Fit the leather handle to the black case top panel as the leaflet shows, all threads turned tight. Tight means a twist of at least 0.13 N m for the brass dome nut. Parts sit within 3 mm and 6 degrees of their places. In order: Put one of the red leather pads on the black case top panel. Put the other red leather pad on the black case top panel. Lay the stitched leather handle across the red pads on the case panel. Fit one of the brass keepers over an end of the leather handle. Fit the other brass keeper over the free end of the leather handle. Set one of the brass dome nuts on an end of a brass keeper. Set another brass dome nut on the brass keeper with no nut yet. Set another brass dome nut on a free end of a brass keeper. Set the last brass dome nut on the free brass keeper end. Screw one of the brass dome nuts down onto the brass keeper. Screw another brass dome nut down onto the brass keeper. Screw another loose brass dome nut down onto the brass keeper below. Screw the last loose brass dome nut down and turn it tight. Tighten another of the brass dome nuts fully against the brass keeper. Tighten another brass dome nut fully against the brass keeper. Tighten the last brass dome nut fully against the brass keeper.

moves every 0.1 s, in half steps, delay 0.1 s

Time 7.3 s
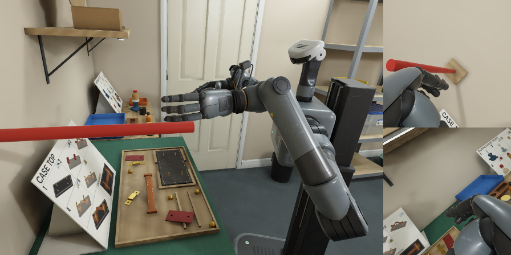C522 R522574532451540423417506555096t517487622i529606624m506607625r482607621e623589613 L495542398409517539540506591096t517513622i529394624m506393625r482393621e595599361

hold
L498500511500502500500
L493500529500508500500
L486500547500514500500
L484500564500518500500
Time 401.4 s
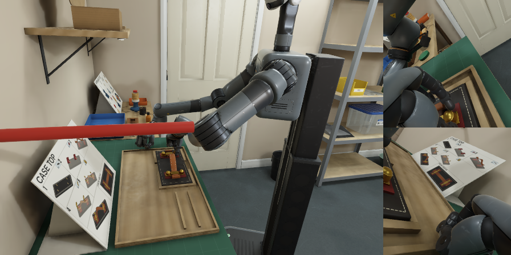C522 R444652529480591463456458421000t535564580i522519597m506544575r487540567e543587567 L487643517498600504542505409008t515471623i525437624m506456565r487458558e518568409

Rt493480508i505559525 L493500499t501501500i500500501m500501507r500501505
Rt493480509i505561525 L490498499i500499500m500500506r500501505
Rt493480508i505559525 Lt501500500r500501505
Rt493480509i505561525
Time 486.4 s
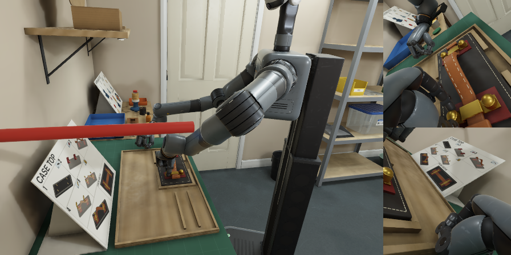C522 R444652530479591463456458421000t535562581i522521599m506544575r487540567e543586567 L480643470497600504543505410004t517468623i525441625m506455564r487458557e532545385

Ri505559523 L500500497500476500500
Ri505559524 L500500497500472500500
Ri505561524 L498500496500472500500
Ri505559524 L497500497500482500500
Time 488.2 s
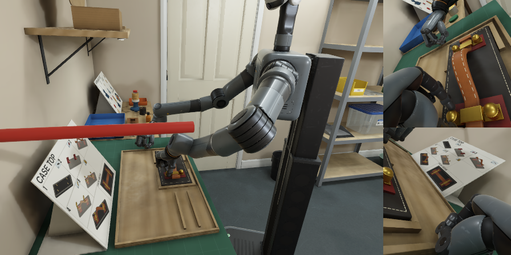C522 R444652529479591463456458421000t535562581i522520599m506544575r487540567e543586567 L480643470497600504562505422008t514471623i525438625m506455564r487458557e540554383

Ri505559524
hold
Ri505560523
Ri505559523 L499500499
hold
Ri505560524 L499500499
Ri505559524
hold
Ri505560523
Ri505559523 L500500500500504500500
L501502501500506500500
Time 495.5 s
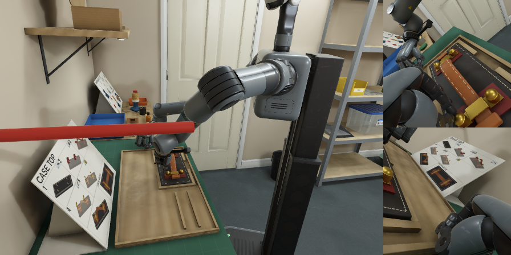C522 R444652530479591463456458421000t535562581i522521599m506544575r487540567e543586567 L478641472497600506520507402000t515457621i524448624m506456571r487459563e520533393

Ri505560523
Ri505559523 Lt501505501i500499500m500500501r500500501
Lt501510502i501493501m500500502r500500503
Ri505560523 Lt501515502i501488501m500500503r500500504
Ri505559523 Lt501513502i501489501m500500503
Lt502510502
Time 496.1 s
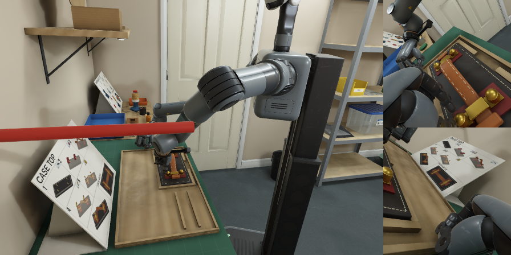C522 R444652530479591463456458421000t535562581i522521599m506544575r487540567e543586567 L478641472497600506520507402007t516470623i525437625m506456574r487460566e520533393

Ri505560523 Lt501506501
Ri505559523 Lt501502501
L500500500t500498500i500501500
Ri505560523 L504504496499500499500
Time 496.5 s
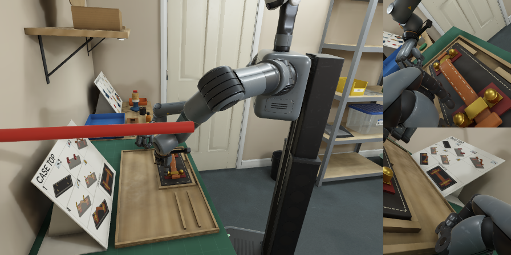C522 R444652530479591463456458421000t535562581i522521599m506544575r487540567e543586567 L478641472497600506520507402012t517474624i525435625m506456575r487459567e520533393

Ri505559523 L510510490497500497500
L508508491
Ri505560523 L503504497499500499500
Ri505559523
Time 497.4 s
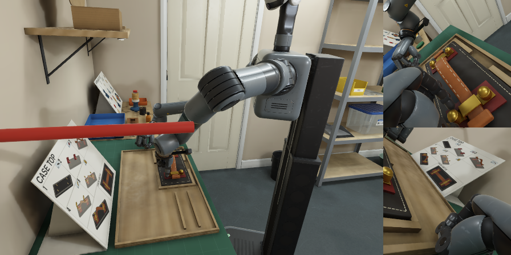C522 R444652530479591463456458421000t535562581i522521599m506544575r487540567e543586567 L480642471499600504520505402010t517472624i525436625m506456575r487459567e521532393

L499486499
L500490500
Ri505560523
Ri505559523
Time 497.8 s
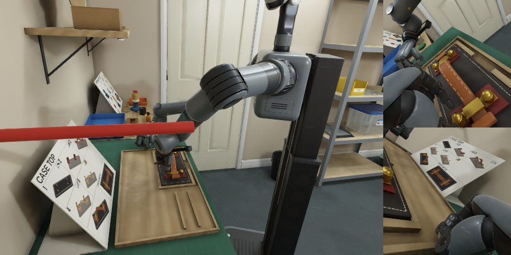C522 R444652530479591463456458421000t535562581i522521599m506544575r487540567e543586567 L480639471498600504520505402010t517472624i525436625m506456575r487459567e522531392

hold
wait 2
Ri505560523 L499506499500490500500e503508497
Ri505559523e503502497 L501508501501480499500e519526482
Ri505560523 L506506503501476499500e540548469
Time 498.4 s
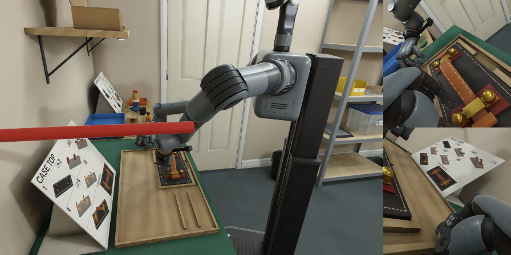C522 R444652530479591463456458421000t535562581i522521599m506544575r487540567e543587567 L480640471499600504527505404010t517472624i525436625m506456575r487459567e523534391

Ri505559523 L503504500500472500500
L501502499501472501500
Ri505560523 L501500499501472501500
Ri505559523 L500500500501472501500
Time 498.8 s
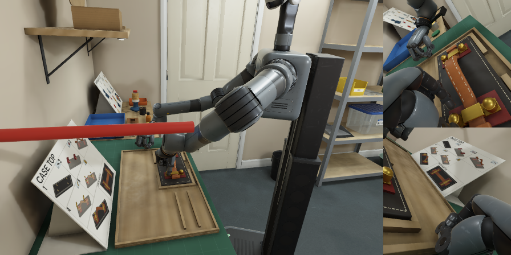C522 R444652530479591463456458421000t535562581i522521599m506544575r487540567e543586567 L481640471498600504547504412010t517472624i525436625m506456575r487459567e533545384

L500502500501472501500
L499502499499472501500
Ri505560523 L499500499499472501500
Ri505559523 L500500500501478501500
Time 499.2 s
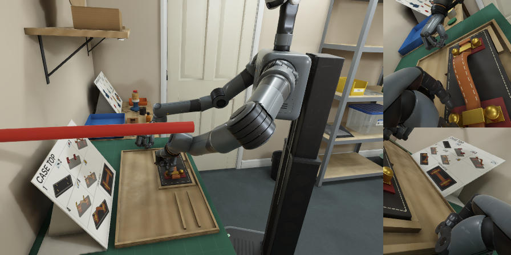C522 R444652530479591463456458421000t535562581i522521599m506544575r487540567e543586567 L480640470497600503565504424010t517472624i525436625m506456575r487459567e540554382

hold
Ri505560523
Ri505559523 L499500501
hold
L500502500
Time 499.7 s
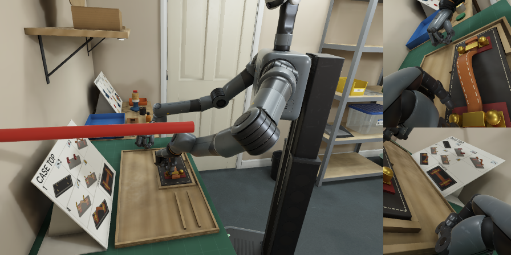C522 R444652530479591463456458421000t535562581i522521599m506544575r487540567e543586567 L481640470496600504568505427010t517472624i525436625m506456575r487459567e542555382

Ri505560523 L499504499
Ri505559523 L499508499
L500510500
L501508499
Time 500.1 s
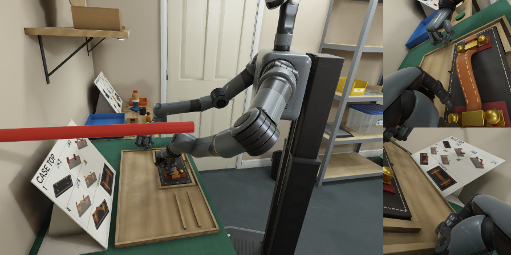C522 R444652530479591463456458421000t535562581i522521599m506544575r487540567e543586567 L480642470496600504568505427010t516472624i525436625m506456575r487459567e542556382

Ri505560523 L500508497
Ri505559523
L500504500
hold
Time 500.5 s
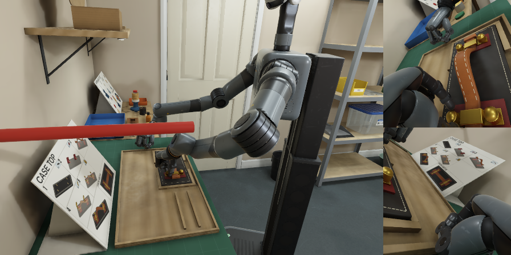C522 R444652530479591463456458421000t535562581i522521599m506544575r487540567e543586567 L480643470496600504568505427009t516471623i525436625m506456575r487459567e542557382

Lt501501500
Ri505560523 Li500501500
Ri505559523 Li500505500
Li500505500
Ri505560523 Li500506500
Ri505559523 Lt501495499i499506498
Lt502483496i498517493m500500497r500500497
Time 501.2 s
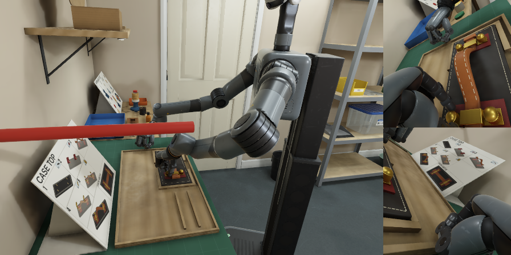C522 R444652530479591463456458421000t535562581i522521599m506544575r487540567e543586567 L480643470496600504568505427006t516471623i525440626m506456575r487459567e542557382

Ri505560523 Lt504473490i498526486
Ri505559523 L500500497t503479493i498520491m500500497r500500497
Lt503488496i499512495m500500497r500500497
Lt504486496i499514494m500500497r500500497
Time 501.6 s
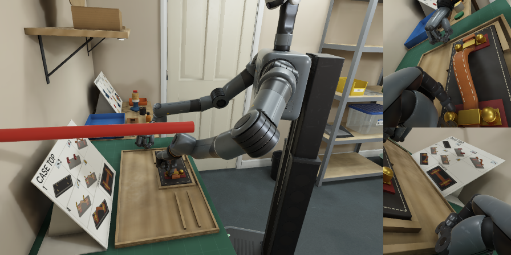C522 R444652530479591463456458421000t535562581i522521599m506544575r487540567e543586567 L481643470497600504568505427003t515468623i525442624m506456571r487459563e542557382

Lt504483494i498518492m500500497r500500497
R503508497 Lt504480493i498521490m500500497r500500497
Lt504477492i498524489m500500497
Ri505560523 Lt505475490i498526487m500500497r500499497
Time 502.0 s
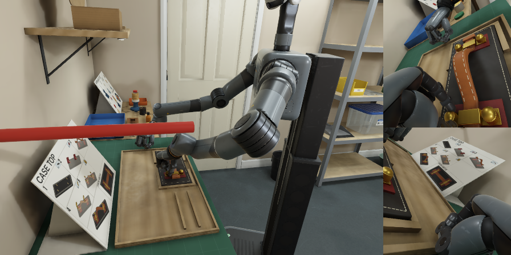C522 R444652530479591463456458421000t535562581i522521599m506544575r487540567e543586567 L481643470497600504568505427003t515468623i525442624m506456567r487459559e542557382

Ri505559523 Lt506473489i498527486m500500497
Lm500499498
Ri505560523 Lm500499498r500499499
Ri505559523
L494500497500508500500
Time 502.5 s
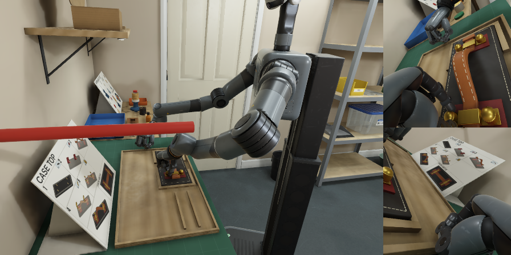C522 R444652530479591463456458421000t535562581i522521599m506544575r487540567e543586567 L481643470497600504568505427003t515467622i525442624m506455563r486458557e542557382

L493500496499524499500
Ri505560523 L493500496500524500500
Ri505559523
hold
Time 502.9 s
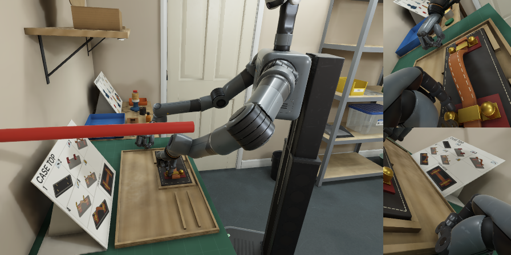C522 R444652530479591463456458421000t535562581i522521600m506544575r487540567e543586567 L481643470497600505558505419003t516468623i525442624m506455563r486458557e539553383

hold
L494500497499508501500
L494500497499516501500
Ri505560523
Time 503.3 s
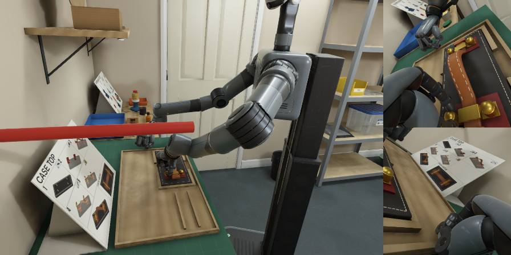C522 R444652530479591463456458421000t535562581i522521600m506544575r487540567e543586567 L481643470497600504553505416003t517468623i525442624m506455563r486458557e537551383

Ri505559523
Ri505560523
Ri505558522 L494500497500502500500
hold
Ri505560523
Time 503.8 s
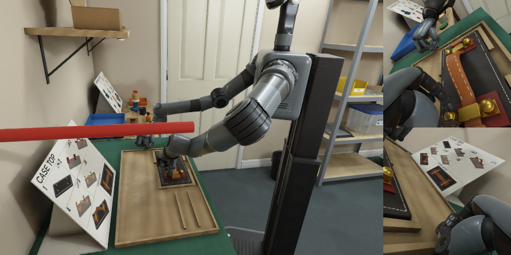C522 R444652530479591463456458421000t535562581i522521599m506544575r487540567e543586567 L481643470497600504552505415003t517468623i525442624m506455563r486458557e536550384

Ri505559523 L494500497500502500500
L494500497500508500500
Ri505560523 L494500497500514500500
Ri505559523
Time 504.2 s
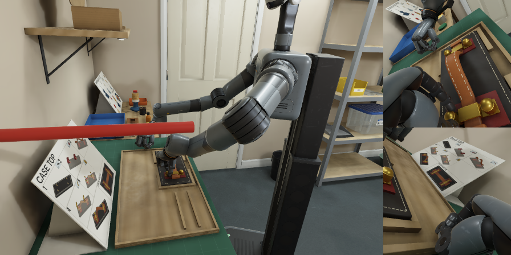C522 R444652530479591463456458421000t535562581i522521599m506544575r487540567e543586567 L481643471498600505549505413004t518468623i525442624m506455563r486458557e534548384

Ri505560523 L496500496500504500500t502473489
Ri505559523
L494500497
L494500497499504501500
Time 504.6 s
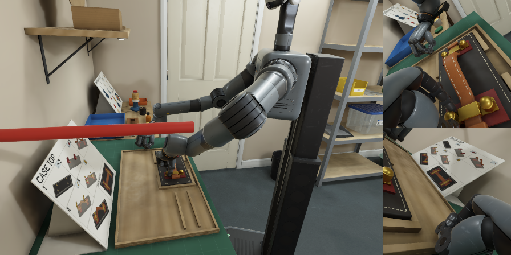C522 R444652530479591463456458421000t535562581i522521599m506544575r487540567e543586567 L481643471498600505546505412003t517468623i525441624m506455563r486458557e533547385

L494500497499512501500
L493500496500518500500
Ri505560523
hold
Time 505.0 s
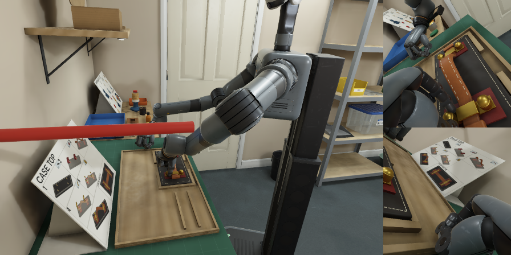C522 R444652530479591463456458421000t535562581i522521600m506544575r487540567e543586567 L482643471499600505539505408002t517468623i524443624m506455563r486458557e530543386

Ri505559523
Ri505560522
Ri505558522
L490500496499490501500
L490500496499480501500
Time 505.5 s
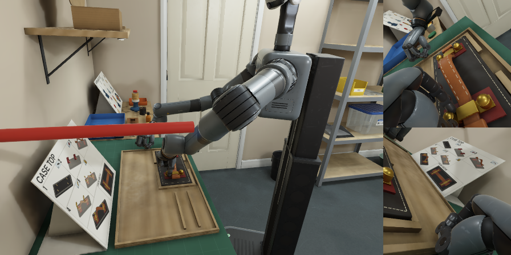C522 R444652530479591463456458421000t535562581i522521599m506544575r487540567e543586567 L482643471499600505540505408002t517468623i524443624m506455563r486458557e531544386

L490500496500476503500t502473489i498524487
L490500496500476503500
L488498495499484501500
hold
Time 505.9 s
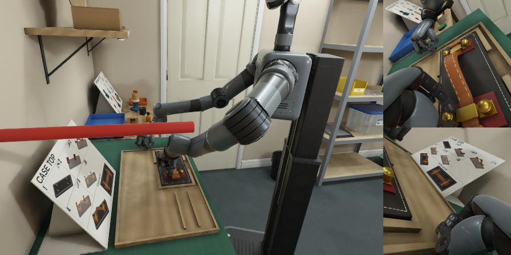C522 R444652530479591463456458421000t535562581i522521599m506544575r487540567e543586567 L482643471498600504555505416001t514467622i524444624m506455563r486458557e537551383

hold
L499502499500500500500
hold
L496502499
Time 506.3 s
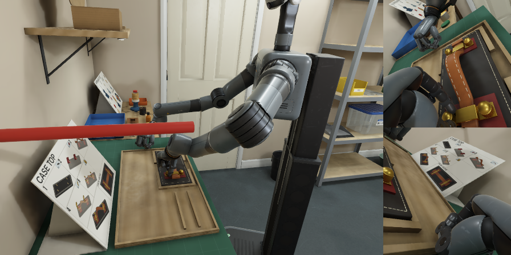C522 R444652530479591463456458421000t535562581i522521599m506544575r487540567e543586567 L482643471498600504556504417000t513466622i524444623m506455563r486458557e538552383

Lt507474489i498523488
L499500499500500500500
hold
L497502500
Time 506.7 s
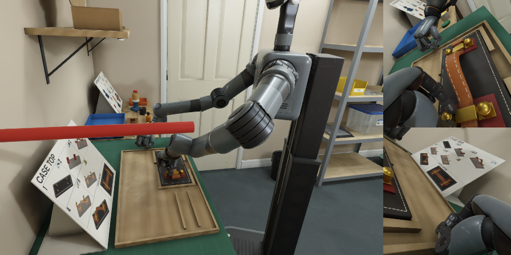C522 R444652530479591463456458421000t535562581i522521599m506544575r487540567e543586567 L482643471498600504556505417000t514466622i524444623m506455563r486458557e538552383

hold
Lt506476490i498522489
Lt503488496i499511495
Lt500501500i500501500
Ri505560523 Li500499500
Ri505559524 Lt500501500i500499500
Lt500501500i500498500
Lt500502500i500498500
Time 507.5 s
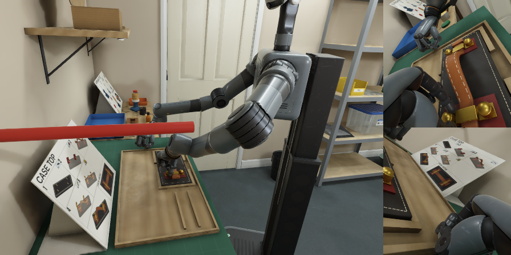C522 R444652530479591463456458421000t535562581i522521600m506544575r487540567e543586567 L482643471498600504556504417005t513469622i525441624m506455563r486458557e538552383

Ri505559523 Li500498500
Ri505560523 Lt501502500
Ri505559523
hold
Ri505560523 L497500497
Ri505559523 L491498495
L488498495500500503500t500502500
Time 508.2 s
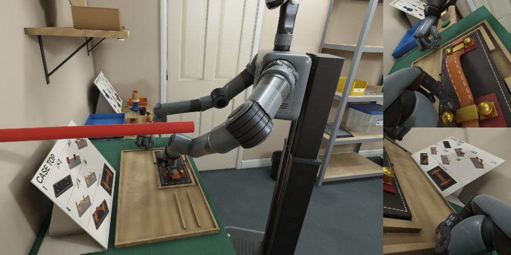C522 R444652530479591463456458421000t535562581i522521599m506544575r487540567e543586567 L481643470498600504556504417007t514471622i525439624m506455563r486458557e537551383

Ri505560523 Lt499500500i500501499
Ri505559523 Lt500499500i500502499
Lt500499500
Ri505560523 Li500503499
Ri505559523
hold
Ri505560523 Li500503499
Ri505559523 Li500504499
hold
Ri505560523
Ri505559523 Lt503498500i500501500m500501511r500502510
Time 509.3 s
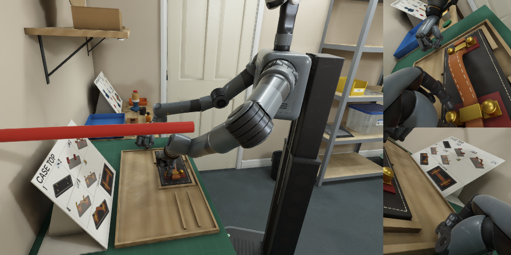C522 R444652530479591463456458421000t535562581i522521599m506544575r487540567e543586567 L481643470497600504556505417007t514470622i525439624m506455563r486458557e538552383

L500500500500492500500t504493499i500504499m500501508r500502507
Ri505560523 L500502500500478500500t503490498i499508497m500500503r500500502
Ri505559523 L501502501500478500500t502494499i500505498m500500497r500500497
Lt502496500i500503500r500500497
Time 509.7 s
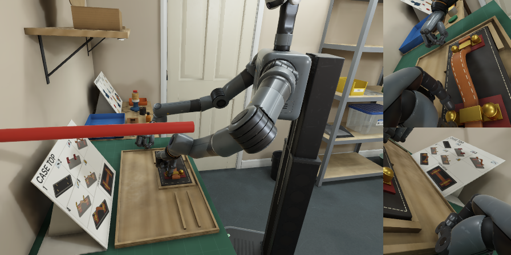C522 R444652530479591463456458421000t535562581i522521599m506544575r487540567e543586567 L481643470497600504565505424004t515469622i525440623m506456569r487459561e541556383

Ri505560523 Lt502499500i500501500m500500497r500500497
Ri505559523 Lt502500500i500500501r500499499
Lt501499500m500499500
Ri505560523 Lt501495499i500504499r500500501
Ri505559523 L497500497t501490497i499509496m500499500
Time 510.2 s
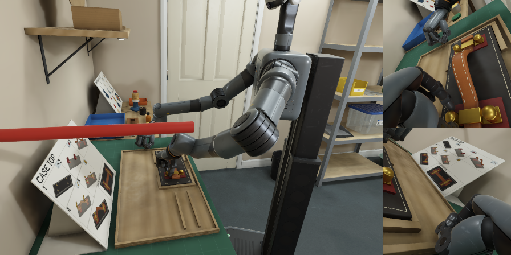C522 R444652530479591463456458421000t535562581i522521599m506544575r487540567e543586567 L481643470496600504565505424006t516469623i525440624m506456567r487459560e542556382

Lt501488497i499510496m500500498r500499498
Ri505560523 Lt501488497i499511496m500500497r500499498
Ri505559523 Lt501485496i499514495r500499498
Lt502482494i499517493r500499498
Lt502480493i498519492m500500499
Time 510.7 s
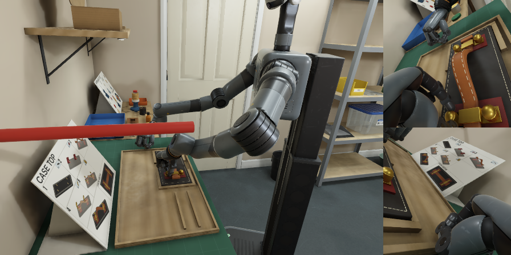C522 R444652530479591463456458421000t535562581i522521599m506544575r487540567e543586567 L481643470497600504565505424003t515468622i525441624m506455564r486457557e542556382

L496500499t503477491i498522490
Lt504474490i498524488
Lt504473489i498525487
L494500497500500500500
hold
L494500497
L494500497500510500500
L491500497500524500500
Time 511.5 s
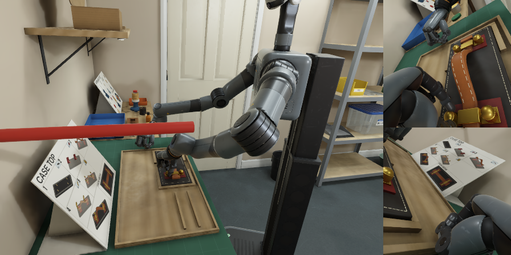C522 R444652530479591463456458421000t535562581i522521599m506544575r487540567e543586567 L481643470497600504565505424002t514467622i525442623m506455564r486457556e541555383

L490500496500522500500
hold
L493500496499504501500
hold
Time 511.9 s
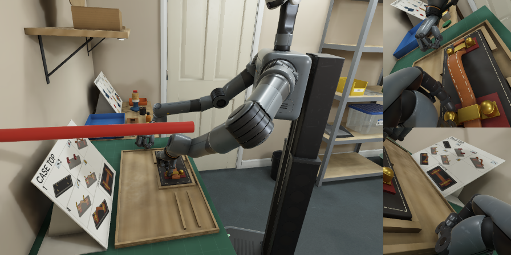C522 R444652530479591463456458421000t535562581i522521599m506544575r487540567e543586567 L481643470498600504556505417003t514467623i525441623m506455564r486457556e538552383

hold
L491500497500506500500
L491500497500512500500
L491500497500512500500
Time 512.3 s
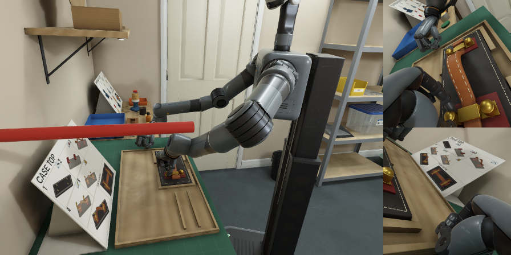C522 R444652530479591463456458421000t535562581i522521599m506544575r487540567e543586567 L481643470498600504553505415003t514467622i525441623m506455564r486457556e536550384

hold
hold
L494500497499504501500
L494500497499512501500
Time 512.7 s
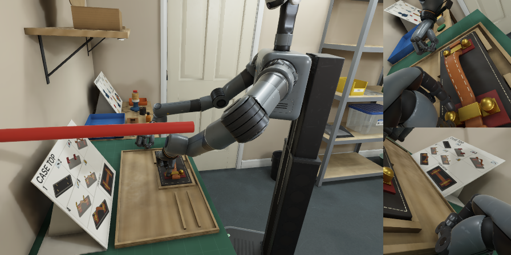C522 R444652530479591463456458421000t535562581i522521599m506544575r487540567e543586567 L481643470498600505549505413002t513467622i525441623m506455564r486457556e535548384

L494500497500518500500
L494500497500512500500
Ri505560523 Lt507473489
hold
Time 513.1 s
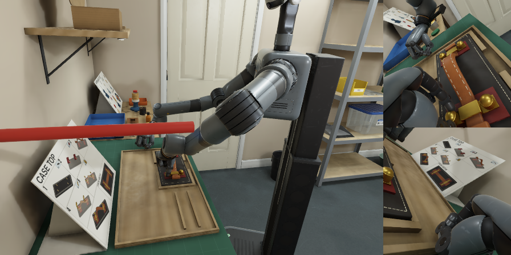C522 R444652530479591463456458421000t535562581i522521599m506544575r487540567e543586567 L481643471498600505542505409003t513467622i525441624m506455564r486457556e531545386

Ri505559523
L494500497500502500500
L496500499500512500500
L496500499500518500500
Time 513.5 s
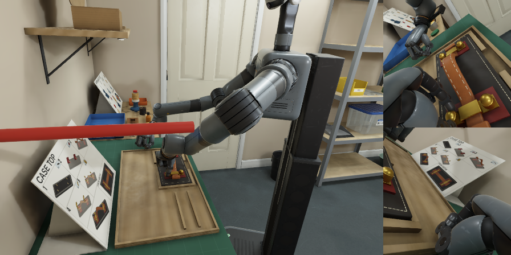C522 R444652530479591463456458421000t535562581i522521599m506544575r487540567e543586567 L481643471498600505538505408003t514467623i525441624m506455564r486457556e529543386

L494500497500512500500
hold
hold
L497500500500512500500
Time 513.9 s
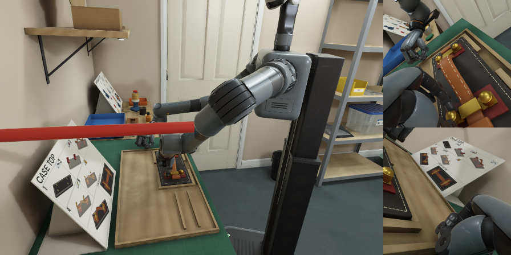C522 R444652530479591463456458421000t535562581i522521599m506544575r487540567e543586567 L480643471499600505534505406003t515467623i525441624m506455564r486457556e527540388

L496500499500520500500
L494500497499514501500
Ri505560524
Ri505559523
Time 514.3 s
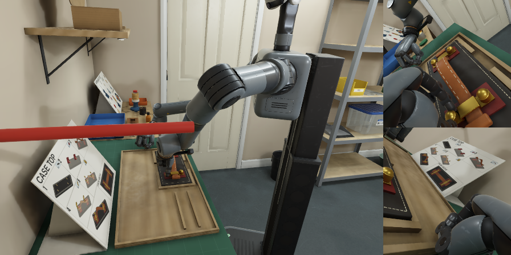C522 R444652530479591463456457421000t535562581i522521599m506544575r487540567e543586567 L481643471499600505525505403003t515467623i525441624m506455564r486457556e520532393

Ri505559523
L491500497
L491500497499510501500e508514494
L493500499500518500500e515530487
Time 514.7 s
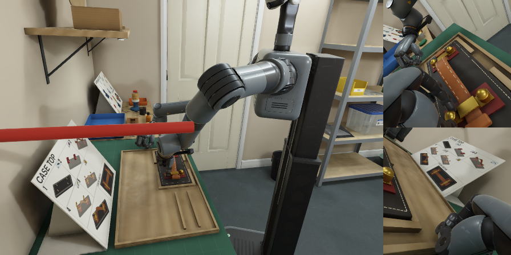C522 R444652530479591463456457421000t535562581i522521600m506544575r487540567e543586567 L481643471499600504523505403003t515467623i525441624m506455564r486457556e521533393

L493498499501516499500
hold
hold
Ri505559523 L493500499499492501500t503473489i498525488
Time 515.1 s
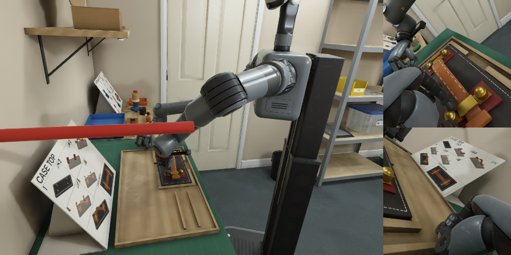C522 R444652530479591463456458421000t535562581i522521599m506544575r487540567e543586567 L481643471500600505516505401003t516467623i525441624m506455564r486457556e522536392

L491500497499482501500e503492497
Re500496497 L493500499500478503500e521514484
L493500499501480501500
L491500497501488501500
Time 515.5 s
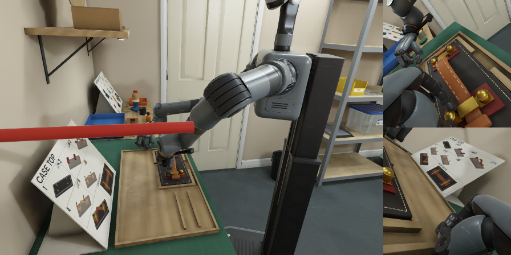C522 R444652530479591463456458421000t535562581i522521599m506544575r487540567e543585567 L481643471500600504530504405002t514467622i525441624m506455564r486457556e525538389

L491500497
L491500497500498503500
hold
hold
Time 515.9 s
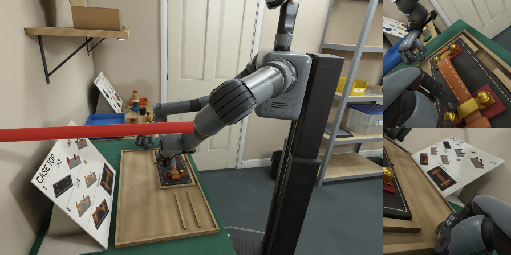C522 R444652530479591463456458421000t535562581i522521599m506544575r487540567e543585567 L481643471499600505532505405002t513467622i525441624m506455564r486457556e527540388

Lt504480493i498519492
Lt501493498i499507498
Lt500501500i500499500
Lt500501500
Lt500501500i500499500
Lt500501500
